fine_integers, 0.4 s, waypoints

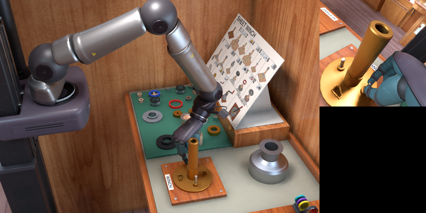R 455 -113 64, 3 -22 -98, -94 -33 5, 0, tips 16 38 124, 16 57 126, 7 45 63, -10 43 56, -22 42 51. Base. Camera 206 -1041 954, 14 81 -57, 98 -19 -3
45520,-11265,6416,24300,-17050,2204,0,1565,3835,12395,1590,5679,12567,688,4488,6314,-1045,4286,5611,-2191,4152,5078,0,0,0

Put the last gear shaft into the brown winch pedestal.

45517,-11261,5716,24313,-17048,2208,0,1720,4677,12116,1704,4904,12327,685,4490,6307,-1073,4319,5607,-2153,4152,5070,-19,-14,1
